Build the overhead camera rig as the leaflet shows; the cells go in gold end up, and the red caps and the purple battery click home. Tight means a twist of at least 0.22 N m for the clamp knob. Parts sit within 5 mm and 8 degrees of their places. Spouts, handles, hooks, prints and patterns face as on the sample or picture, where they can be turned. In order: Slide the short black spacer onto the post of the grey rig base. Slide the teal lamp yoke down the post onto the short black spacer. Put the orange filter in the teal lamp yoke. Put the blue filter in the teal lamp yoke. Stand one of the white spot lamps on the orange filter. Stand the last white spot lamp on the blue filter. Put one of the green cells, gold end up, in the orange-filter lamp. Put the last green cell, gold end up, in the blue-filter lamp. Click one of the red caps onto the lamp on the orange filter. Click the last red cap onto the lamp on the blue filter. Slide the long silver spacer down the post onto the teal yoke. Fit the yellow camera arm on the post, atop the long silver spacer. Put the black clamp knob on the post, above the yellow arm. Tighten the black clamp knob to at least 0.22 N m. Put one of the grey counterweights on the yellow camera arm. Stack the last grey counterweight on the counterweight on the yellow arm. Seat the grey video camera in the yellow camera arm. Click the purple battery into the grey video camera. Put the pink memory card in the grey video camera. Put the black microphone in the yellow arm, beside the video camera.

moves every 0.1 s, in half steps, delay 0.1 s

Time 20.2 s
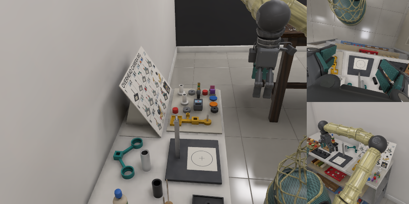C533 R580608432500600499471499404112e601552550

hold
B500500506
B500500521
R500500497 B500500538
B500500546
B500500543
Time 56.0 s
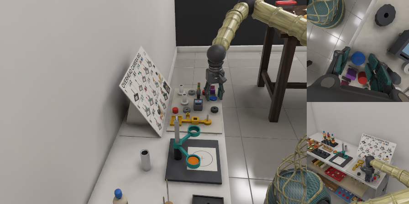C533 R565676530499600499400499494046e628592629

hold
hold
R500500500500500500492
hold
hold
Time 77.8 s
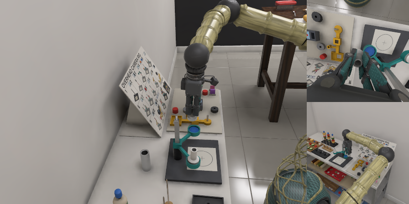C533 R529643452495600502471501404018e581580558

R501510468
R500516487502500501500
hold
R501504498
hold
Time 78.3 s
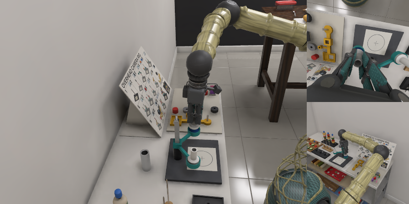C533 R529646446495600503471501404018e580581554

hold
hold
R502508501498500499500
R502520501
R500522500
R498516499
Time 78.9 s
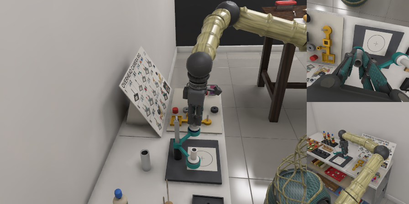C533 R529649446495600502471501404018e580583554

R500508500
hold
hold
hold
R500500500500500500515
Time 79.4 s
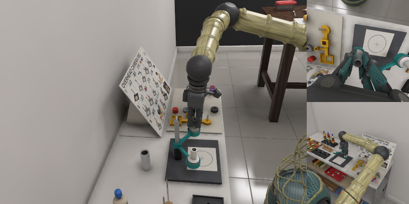C533 R529650446495600502471501404018e579583554

hold
hold
hold
hold
hold
R501484498
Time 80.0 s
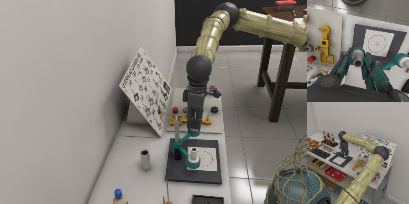C533 R529650446495600502471501404033e579583555

R501468498500500500503e503492502
R503448500
R504438508
R507446530
R512466557
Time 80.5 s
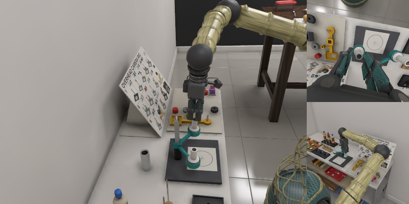C533 R530638449495600502471501404036e582578557

R514492584
R517512600498500499500
R519522605
R519522605500500497500
R519520607e541522594
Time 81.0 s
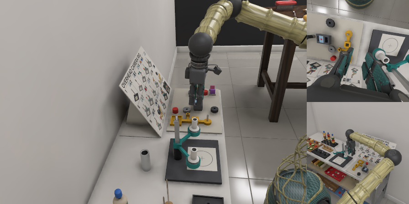C533 R535640474495600501471500404036e591580581

R519520607500500497500
R519520607
R519520607500500497500
R519520605500500497500
R519520605e556526578
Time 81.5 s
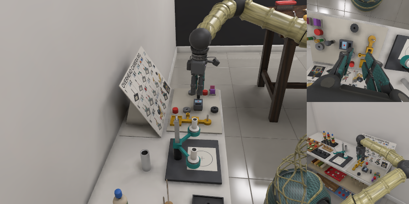C533 R540645503497600500471499404036e605585605

R520522606500500497500
R519522607
R519520607500500497500
R519520605
R519520605500500497500e567530561
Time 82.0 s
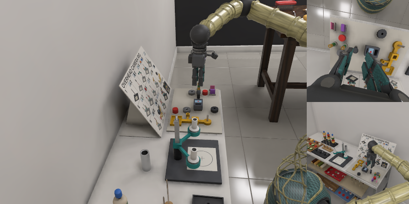C533 R545651532498600499471498404036e623592625

R518522602
R516524588
R514526568
R507524538
R503518512
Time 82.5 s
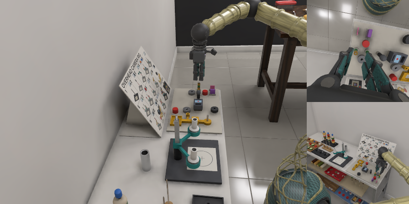C533 R549658553499600498471498404036e637598635

R500510500
hold
hold
hold
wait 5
R500508497501500498491
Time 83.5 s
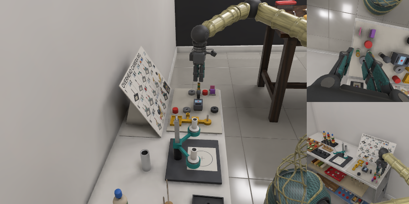C533 R549659553499600499471499404036e637598636

R500520497
R500532500
R502536501
R500528500
R500516497
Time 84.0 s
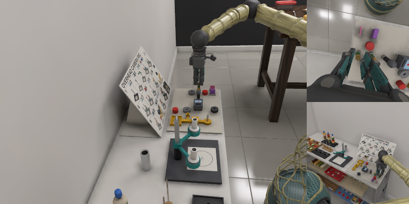C533 R549667553500600499471499404027e636601635

R501506498
hold
hold
R498500499500500500479
hold
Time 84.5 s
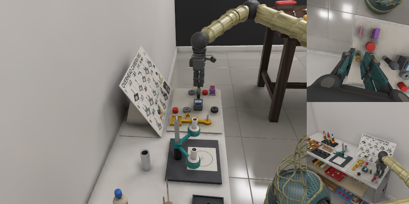C533 R549668553500600499471499404027e636601635

hold
hold
hold
R501498498
R501498498500500500497
hold
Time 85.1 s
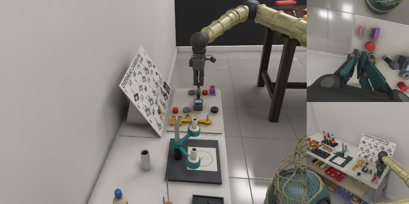C533 R549667553500600499471499404008e636601635

hold
hold
hold
R500486500
R501470498e501494498
R500446493e500486497
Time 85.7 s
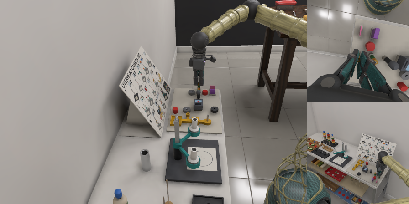C533 R549666553500600499471499404008e636600635

R499428484e496478495
R497420460
R497428435502500501500
R495446411
R496466399
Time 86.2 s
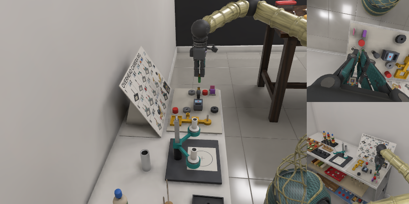C533 R548648543499600500471499404008e629591629

R495478394
R495480394e436480442
R495482394500500503500
R495484394
R494480392
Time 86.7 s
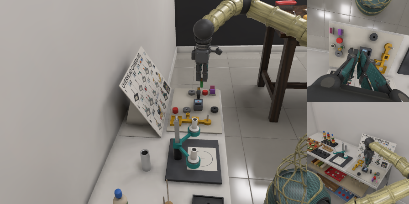C533 R547642515498600501471500404008e612584613

R494480392
R493482394e444482422
R490482394500500503500e446484419
R487482395
R485480394
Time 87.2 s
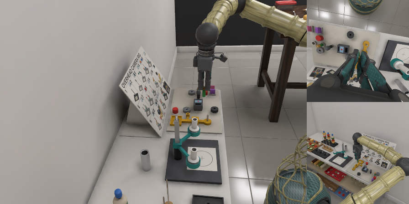C533 R545637486497600501471500404008e597578591

R484480395
R483482397500500503500
R481482395
R480482394
R476482396
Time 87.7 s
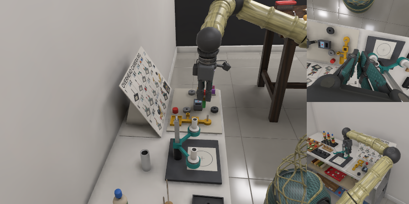C533 R540632458497600502471501404008e586573565

R473484399500500503500
R472482398
R472482398
R469482399
R468484400500500503500
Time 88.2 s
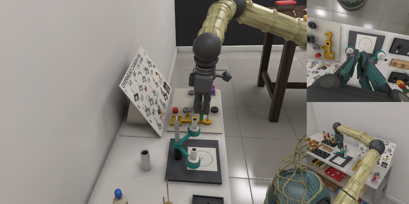C533 R532627430496600502471501404008e581571537

R467486405
R468492410
R475514431
R483534457
R490536480
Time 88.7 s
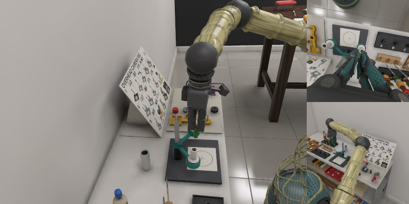C533 R524627407496600503471502404008e579575513

R495524496
R500512500
hold
hold
hold
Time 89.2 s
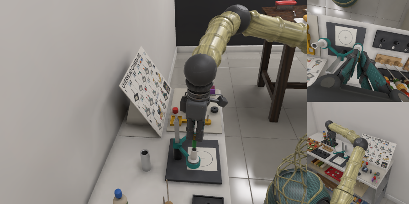C533 R523632406495600502471501404008e578576513

hold
hold
hold
R502500501
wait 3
R500510503
R500520503
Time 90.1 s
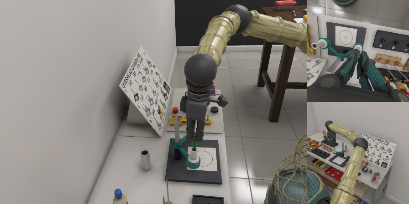C533 R524632406495600502471501404008e578577513

R500528503
R500530500
R500536500
R499538502
R499530502
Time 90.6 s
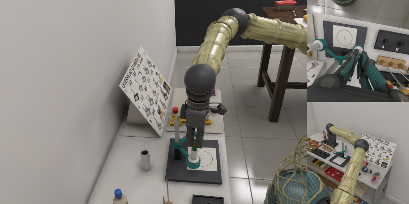C533 R523641407495600502471501404008e577581514

R499520502
hold
R500502500
hold
hold
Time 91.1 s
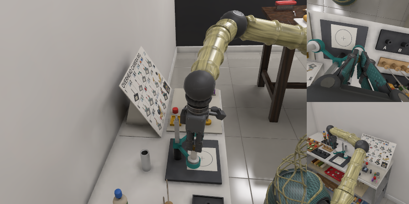C533 R523644407495600502471501404008e576582514

R500500500498500499517
hold
hold
hold
hold
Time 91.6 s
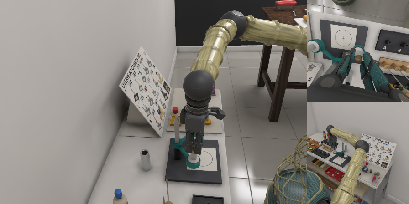C533 R523644407496600502471500404025e576583515

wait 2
R501484498
R502466501500500500511
R503444512
R505432529
R511444558
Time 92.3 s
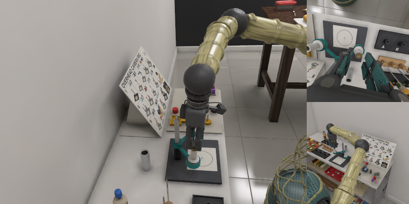C533 R524636409495600502471500404036e578577517

R514472584
R515500602
R517516603
R519522605500500497500
R519524607
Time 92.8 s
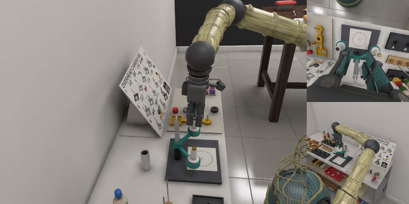C533 R528632432495600501471500404036e580575544

R518524609
R519524607500500497500
R519524605e524520601
R517524606e528522599
R517524606500500497500
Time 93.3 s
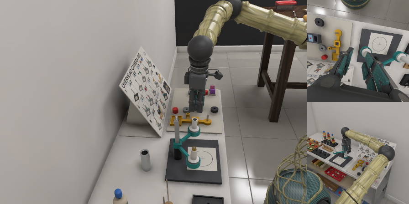C533 R533638461496600500471499404036e587579572

R519522605
R519522605
R517522606502500497500
R517522606501500496500
R519522605
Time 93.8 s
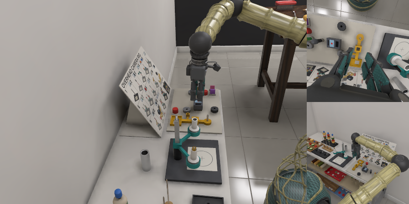C533 R538644489498600500471499404036e599583596

R519522605e556526585
R519522605e558528582
R519522605500500497500e560526576
R519522605e562524570
R519522605e565524567
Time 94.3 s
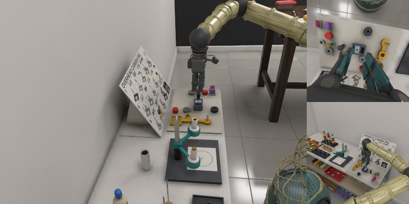C533 R543651518499600499471499404036e615590618

R518522602e564524561
R515524586
R510526566
R505524536
R502520514
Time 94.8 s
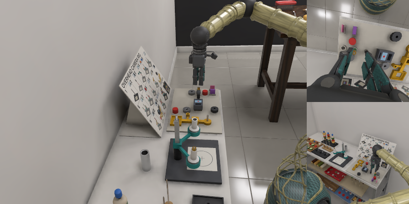C533 R547657540499600499471499404036e629595630

hold
R501504498
hold
hold
hold
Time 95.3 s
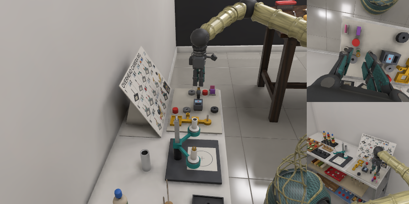C533 R547659541499600499471499404036e629596630

hold
hold
R500498497
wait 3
R500510497500500500490
R500520497
R501530498
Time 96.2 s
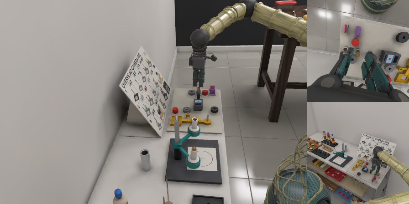C533 R547661541499600499471499404026e628597630

R501534498
R500526500
R498514499
R501506498
R501502498
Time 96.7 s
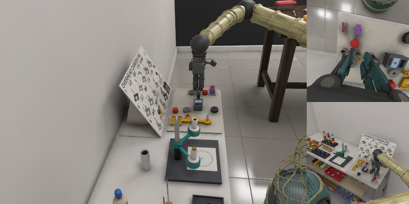C533 R547667541499600499471499404026e628599630

hold
R500500500500498500480
hold
R501500498500500500500
hold
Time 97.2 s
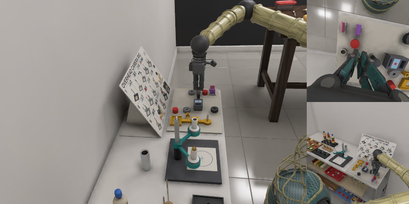C533 R547667541499600499471499404009e628599630

hold
R498498499500500500497
hold
hold
hold
R501486498
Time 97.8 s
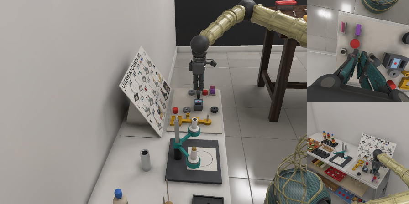C533 R547667541499600499471499404008e627599630

R501468498
R499444494e499482494
R496426485e494476491
R493420460
R490426434
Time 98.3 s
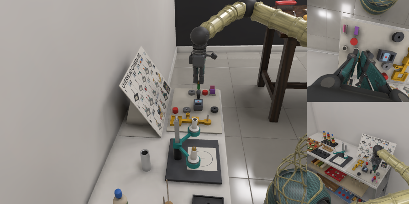C533 R546652537499600499471499404008e626593627

R484442412502500501500
R481462400
R480472394502500501500
R481476393e436478426
R484476392500500503500e440482427
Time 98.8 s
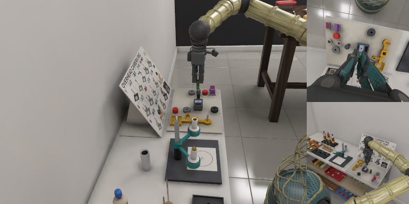C533 R541641511499600501471500404008e610583610

R483478394
R481476395500500503500
R480476394
R481476393500500503500
R483476394
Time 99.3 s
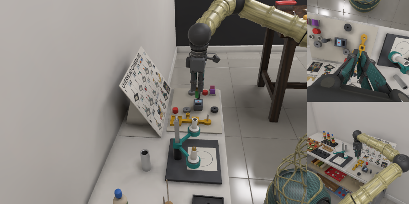C533 R536635482497600501471501404008e595577587

R483474394500500503500e459484409
R481476395e461488405
R481478395e467486405
R483478400500502503500e473486407
R487486415
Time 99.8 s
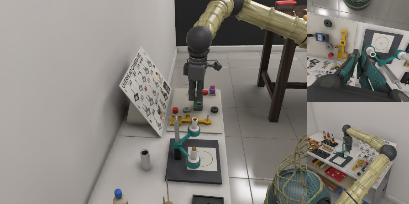C533 R531629454496600502471501404008e585573561

R490498437
R494508468
R498514489
R500510497
hold
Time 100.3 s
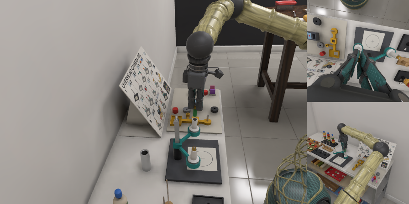C533 R529630446495600502470501405008e583573553

R501500498
R502500501
hold
hold
hold
R500510500500498500500
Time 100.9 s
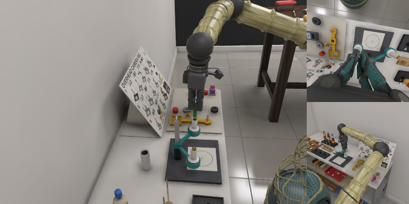C533 R529631446495600502470501404008e583573553

R500522503
R500530503501500498500
R499530502
R500534500
R499540502
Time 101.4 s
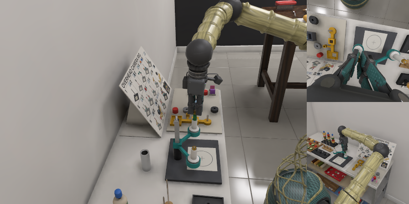C533 R529638446496600503471501404008e581577554

R499532502
R500520500
R500508500
R500502500
hold
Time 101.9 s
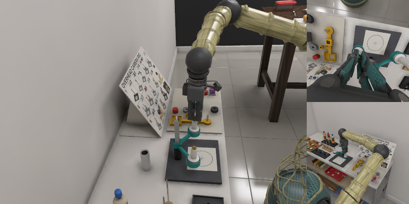C533 R529643446496600503471501404008e581579554

hold
hold
R500500500500500500517
hold
hold
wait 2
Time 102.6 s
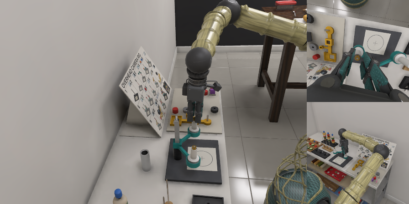C533 R529643446496600503471501404025e581579554

hold
R501484498
R500468503500500500517
R497456518
R491458538
R481484568498500499500
